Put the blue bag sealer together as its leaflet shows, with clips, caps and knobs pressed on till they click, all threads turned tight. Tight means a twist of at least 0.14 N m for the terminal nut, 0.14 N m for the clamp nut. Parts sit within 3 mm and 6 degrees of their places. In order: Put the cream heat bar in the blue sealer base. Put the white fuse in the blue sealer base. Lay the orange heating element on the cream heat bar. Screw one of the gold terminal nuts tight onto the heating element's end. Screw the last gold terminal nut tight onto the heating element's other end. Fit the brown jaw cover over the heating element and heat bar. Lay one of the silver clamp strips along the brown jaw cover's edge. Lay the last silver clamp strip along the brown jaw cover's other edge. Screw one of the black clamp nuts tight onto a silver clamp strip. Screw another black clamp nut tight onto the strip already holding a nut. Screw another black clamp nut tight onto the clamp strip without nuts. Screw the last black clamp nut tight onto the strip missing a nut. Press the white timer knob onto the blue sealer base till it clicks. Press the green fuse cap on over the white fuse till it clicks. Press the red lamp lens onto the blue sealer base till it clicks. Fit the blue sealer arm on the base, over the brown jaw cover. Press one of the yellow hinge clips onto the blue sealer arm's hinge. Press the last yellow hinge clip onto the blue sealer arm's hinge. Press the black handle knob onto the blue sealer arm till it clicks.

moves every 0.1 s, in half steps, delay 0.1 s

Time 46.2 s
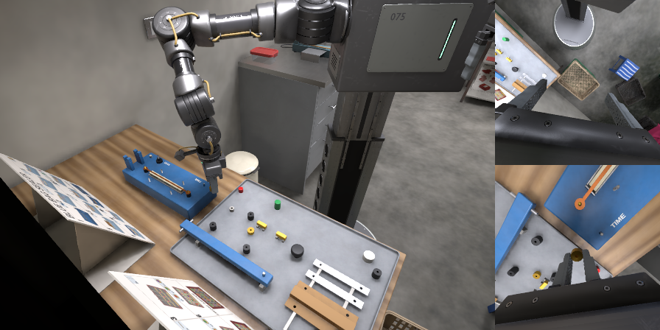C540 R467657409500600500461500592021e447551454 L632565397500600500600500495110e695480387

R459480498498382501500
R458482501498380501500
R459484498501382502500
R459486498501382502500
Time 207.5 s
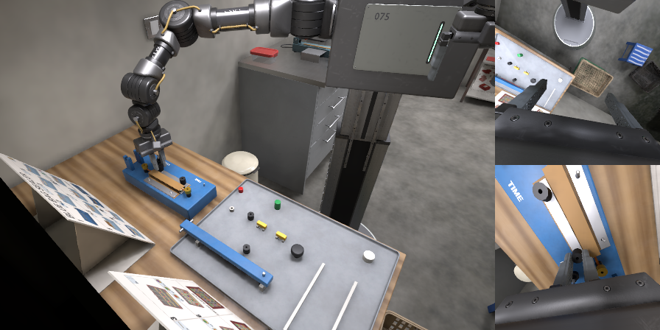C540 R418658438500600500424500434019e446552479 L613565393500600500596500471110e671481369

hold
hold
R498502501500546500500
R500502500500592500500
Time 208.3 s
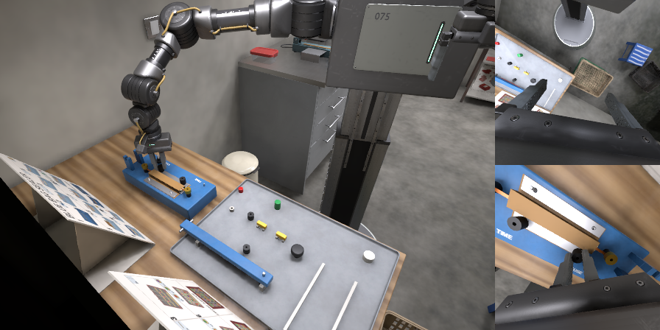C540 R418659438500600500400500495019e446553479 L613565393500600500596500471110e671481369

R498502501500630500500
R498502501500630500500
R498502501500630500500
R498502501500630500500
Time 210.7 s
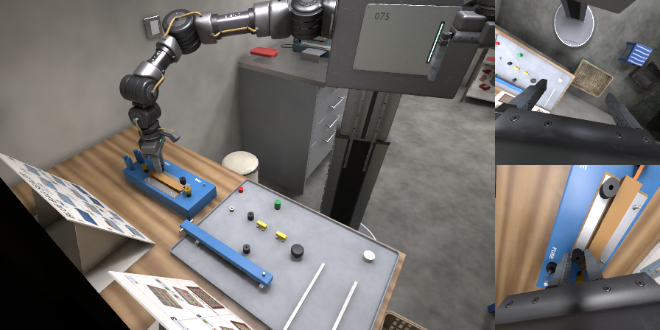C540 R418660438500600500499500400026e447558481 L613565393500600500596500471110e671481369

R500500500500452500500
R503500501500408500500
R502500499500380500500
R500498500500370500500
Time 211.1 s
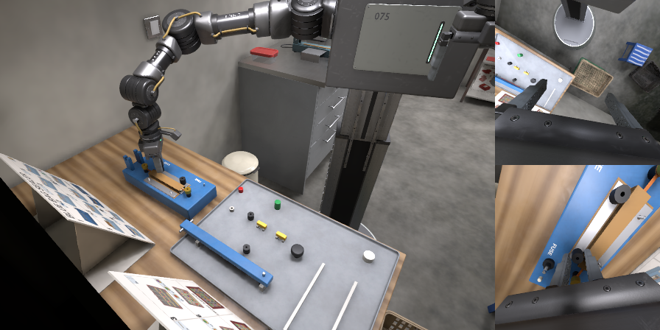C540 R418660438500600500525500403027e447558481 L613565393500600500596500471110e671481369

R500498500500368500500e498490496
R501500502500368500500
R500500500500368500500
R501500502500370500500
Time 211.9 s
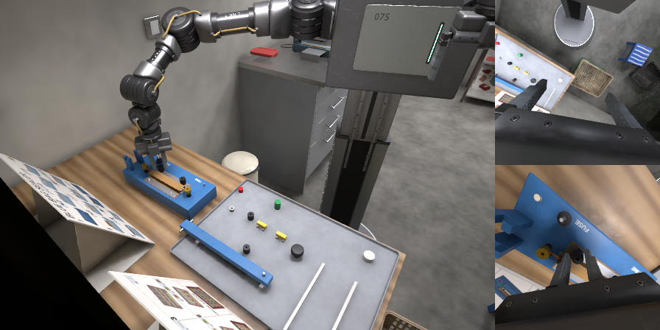C540 R418660438500600500593500536027e446557480 L613565393500600500596500471110e671481369

R501500502498368501500
R500498500498368501500e498490496
R500500500501370502500
R499498498501370502500
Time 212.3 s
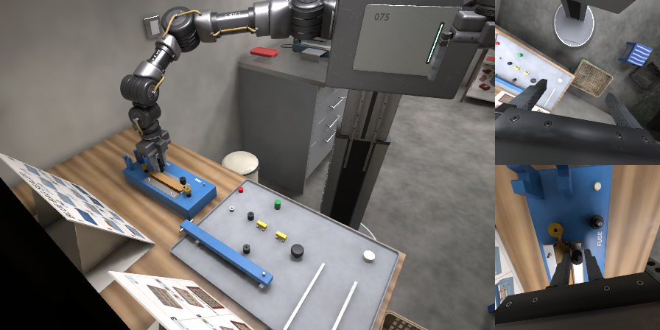C540 R418660438501600500535500594027e446556480 L613565393500600500596500471110e671481369

R500500500501368502500
R500500500500368500500
R501500502500368500500
R500500500500370500500
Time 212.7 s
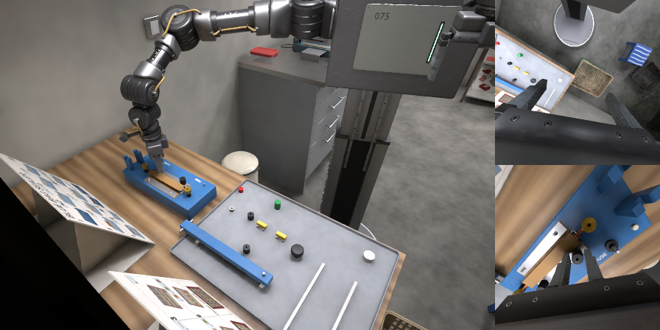C540 R418660438500600500453500588027e446555480 L613565393500600500596500471110e671481369

R499498498498370501500
R500500500500370500500
R500500500500370500500e501488497
R502500499500368500500
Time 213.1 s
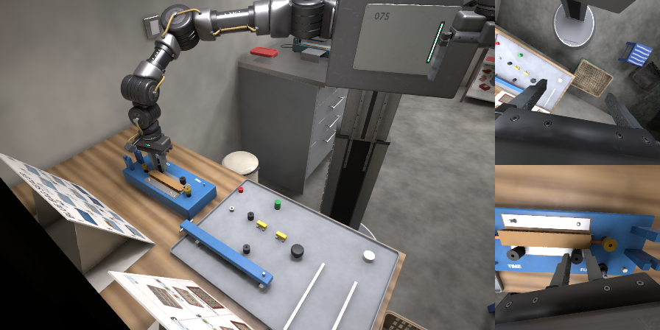C540 R417660438500600500403500524027e446555480 L613565393500600500596500471110e671481369

R502498499500368500500
R502500499500376500500
R500500500500416500500
R500500500500460500500
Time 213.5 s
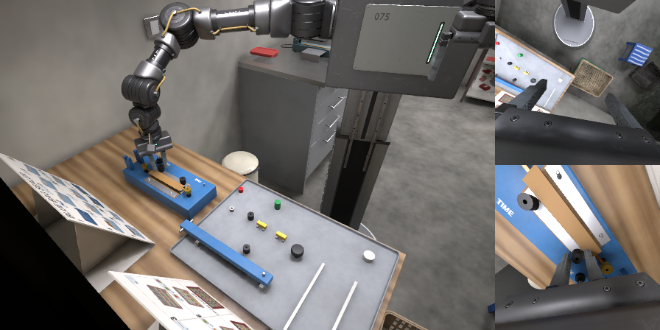C540 R418660438500600500417500444027e446553479 L613565393500600500596500471110e671481369

hold
hold
hold
R500500500500502500488
hold
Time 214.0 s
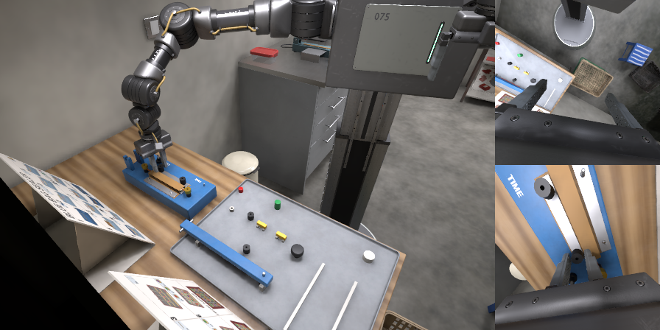C540 R418660438500600500428500430026e446553478 L613565393500600500596500471110e671481369

R500500500500500500500
hold
R500498500500524500500
R500498500500570500493
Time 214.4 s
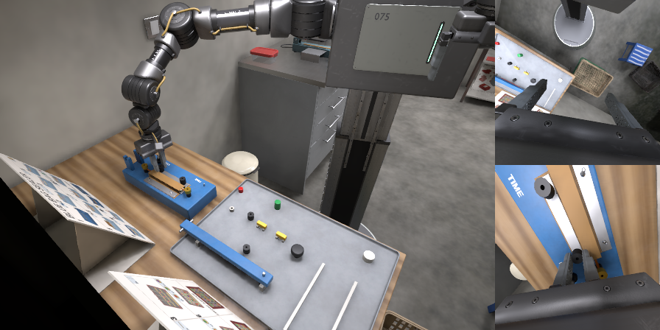C540 R418660438500600500428500431019e446553478 L613565393500600500596500471110e671481369

R500498500500610500500
R500498500500630500504
R500498500500630500500
R497498499500632500500
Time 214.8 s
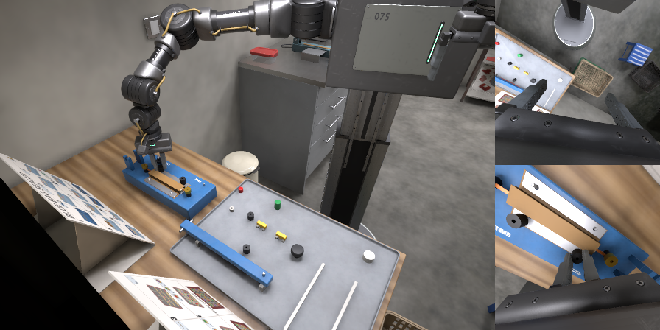C540 R418660438500600500400500491019e446554479 L613565393500600500596500471110e671481369

R497498499500632500500e499500498
R497498499500634500500
R498498501500632500500
R498498501500632500500
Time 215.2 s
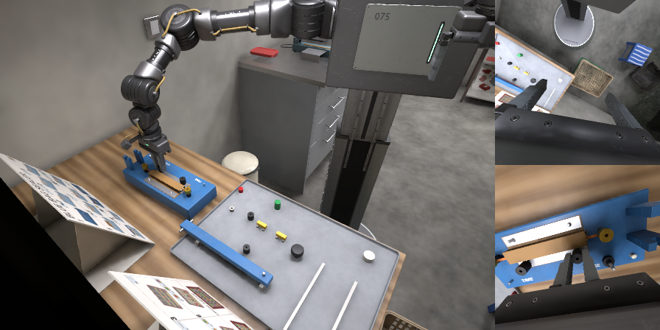C540 R418660438501600500428500569019e446555479 L613565393500600500596500471110e671481369

R498498501500632500500
R498498501500632500500
R498498501500632500500
R498498501500632500500
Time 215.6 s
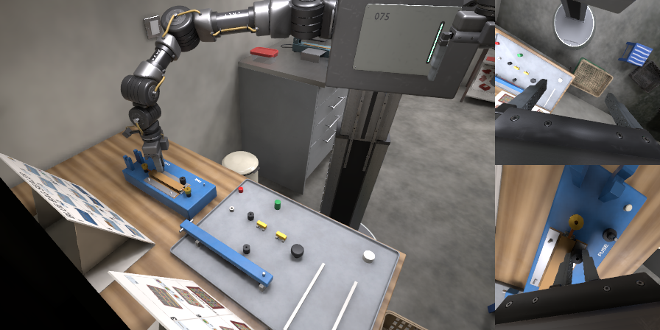C540 R418660438500600500504500600019e446556480 L613565393500600500596500471110e671481369

R498498501500632500500
R498498501502632499500e501496497
R499498503502632499500
R499498503502634499500
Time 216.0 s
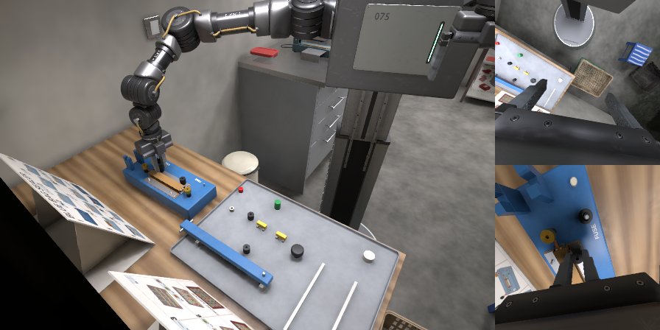C540 R418660438500600500577500563019e446557481 L613565393500600500596500471110e671481369

R499498503500632500500
R499498503500632500500
R499498503500630500500
R499498503499632498500
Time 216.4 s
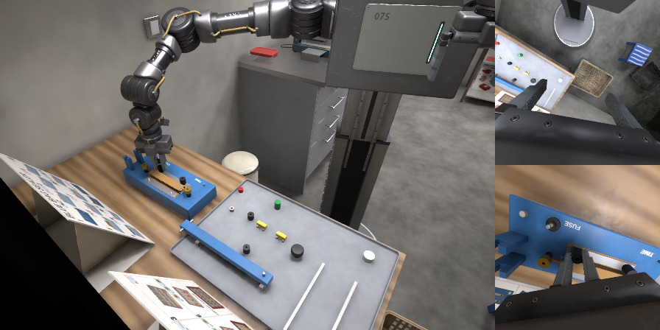C540 R418660437500600500599500483019e446557481 L613565393500600500596500471110e671481369

R498498501499630498500
R500498500499634498500
R500498500500632500500
R500498500500632500500e500496500
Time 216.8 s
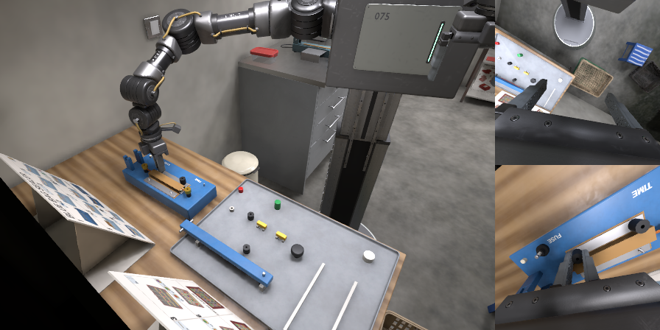C540 R418660438500600500553500415019e447558481 L613565393500600500596500471110e671481369

R500498500499608498510
R500498500500562500507
hold
R501498502500502500500
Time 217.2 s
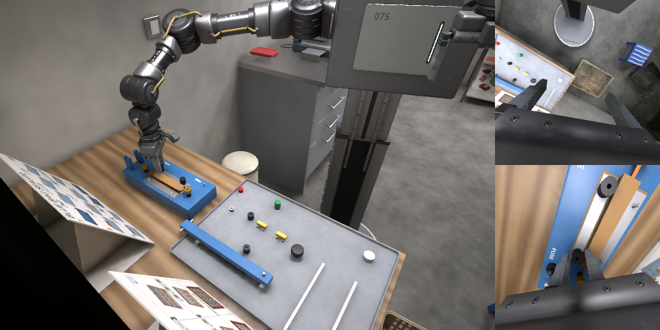C540 R418660438500600500496500400026e446558481 L613565393500600500596500471110e671481369

R500500500499474498500
R500500500500428500500
R500500500500390500500
R503498501500372500500
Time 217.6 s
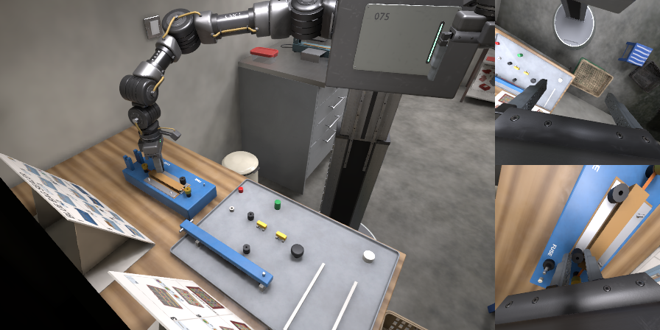C540 R418660438500600500523500403026e446558481 L613565393500600500596500471110e671481369

R501498502500368500500
R500500500500368500500
R500500500498368501500
R502500499498370501500
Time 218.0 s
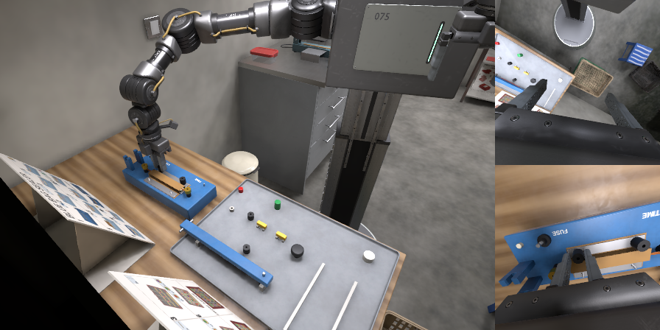C540 R418660438501600500588499453026e446557481 L613565393500600500596500471110e671481369

R501500502501370502500
R501500502501370502500e497494495
R500498500500370500500
R500498500500368500500
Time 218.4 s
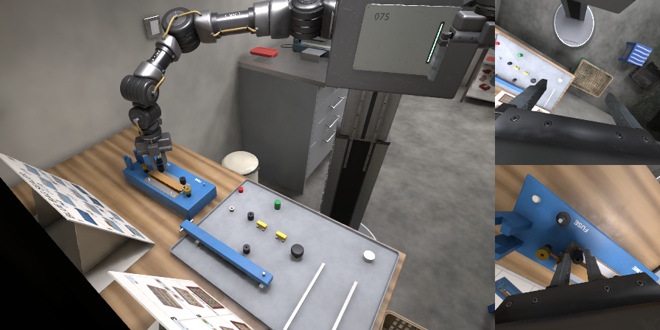C540 R418660438500600500594500534026e446557481 L613565393500600500596500471110e671481369

R500498500500370500500
R501500502500368500500
R500500500498370501500
R500500500498370501500e499490498
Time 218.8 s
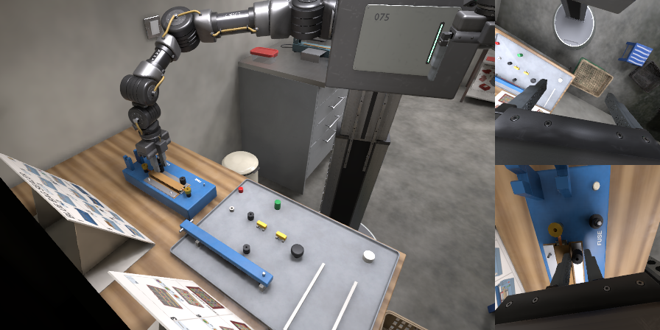C540 R418660438501600500537500593026e446556480 L613565393500600500596500471110e671481369

R500500500498368501500
R500498500500370500500
R500500500501368502500
R500500500501370502500
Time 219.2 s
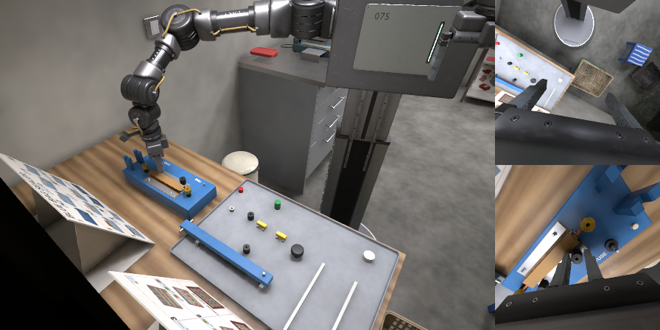C540 R418660438501600500455500589026e446555480 L613565393500600500596500471110e671481369

R500500500500368500500
R500500500500368500500
R500500500500370500500
R502500499498370501500
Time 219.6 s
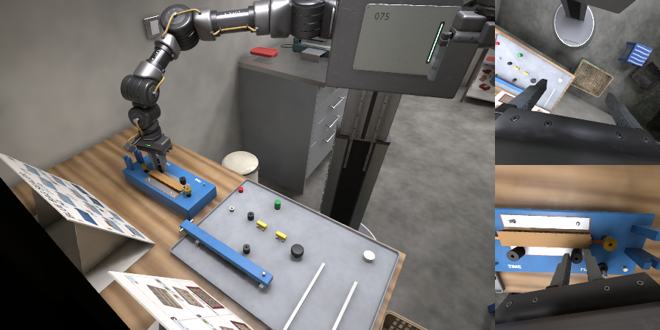C540 R418660438500600500403500525026e446555479 L613565393500600500596500471110e671481369

R501498497500370500500e500490496
R500498500500370500500
R499498498500394500500
R501500502500440500500
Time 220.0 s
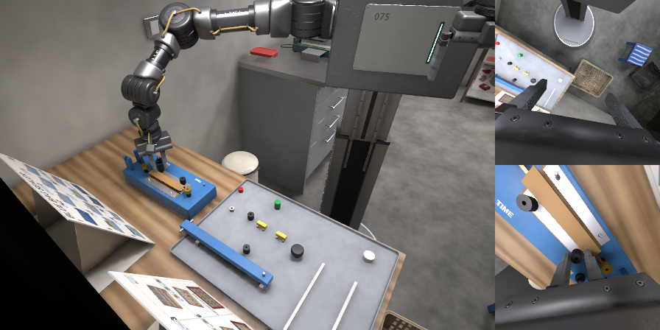C540 R417660438500600500417500445026e446553479 L613565393500600500596500471110e671481369

hold
hold
hold
R500500500500500500489
hold
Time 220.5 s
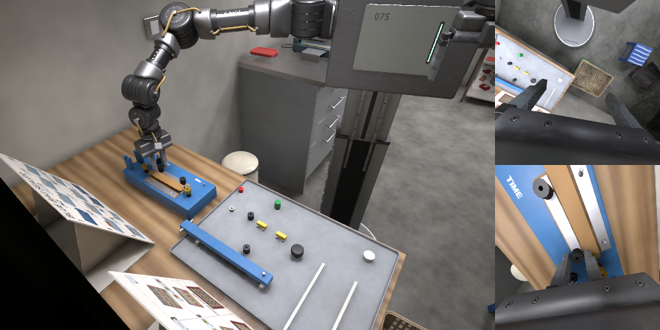C540 R417660438500600500427500432026e446553479 L613565393500600500596500471110e671481369

hold
R499500498500500500492
R500500500500526500500
R500500500500570500500
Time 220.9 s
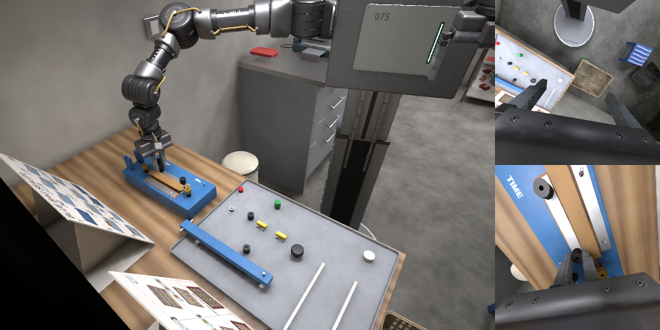C540 R418660438500600500427500432019e446553479 L613565393500600500596500471110e671481369

R500500500500610500504
R499500498500628500500
R499500498499632498500
R499500498499632498500
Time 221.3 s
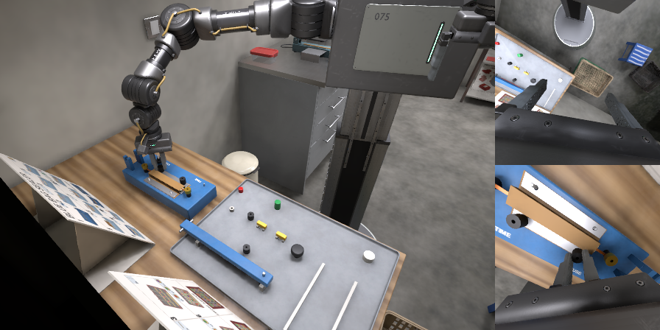C540 R418660438500600500400500493019e446554479 L613565393500600500596500471110e671481369

R497500499500632500500e499500498
R497500499500632500500
R497500499500630500500
R497500499500632500500
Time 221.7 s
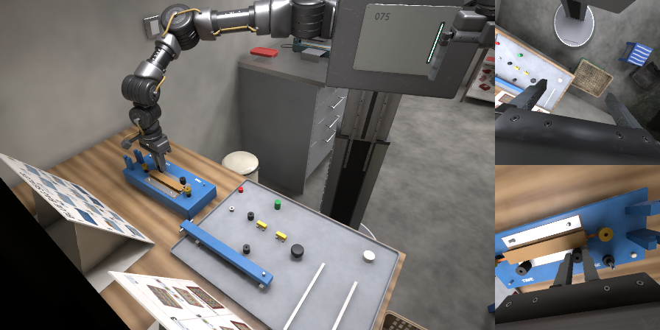C540 R418660438500600500428500570019e446555479 L613565393500600500596500471110e671481369

R496498500500632500500
R496498502500632500500
R496498502500630500500
R496498502500632500500
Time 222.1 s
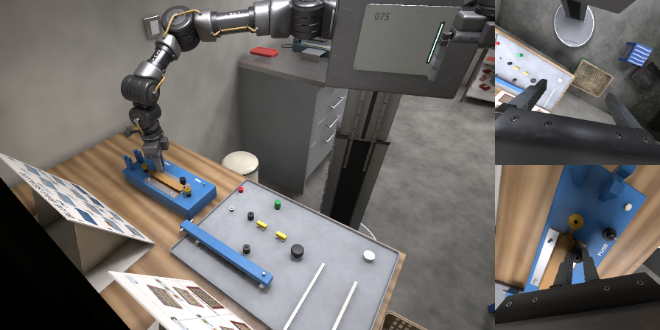C540 R418660438500600500505500600019e446556480 L613565393500600500596500471110e671481369

R496498502500632500500
R496498502500632500500e500496500
R496498502502632499500
R499498503502632499500
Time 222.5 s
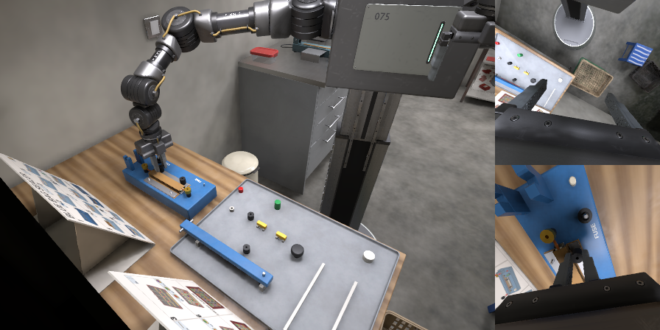C540 R418660437500600499578500563019e446556481 L613565393500600500596500471110e671481369

R499498503502632499500
R499498503500632500500
R499498503500632500500
R499498503500632500500
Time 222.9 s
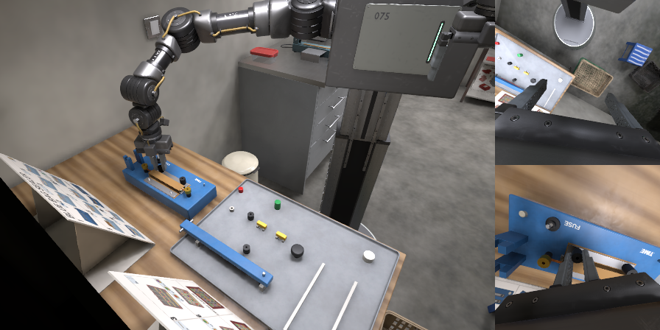C540 R418660437500600500599500483019e446557481 L613565393500600500596500471110e671481368

R499498503500632500500
R501498502499630498500
R501498502499632498500
R501498502499632498500e498500501
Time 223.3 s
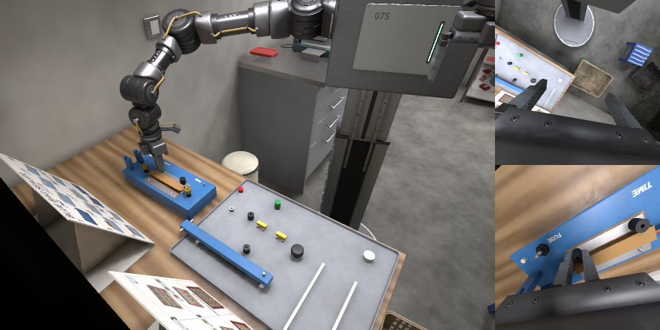C540 R418660437500600500553500415019e447558481 L613565393500600500596500471110e671481368

R501498502499606498510
R501498502500560500507
hold
hold
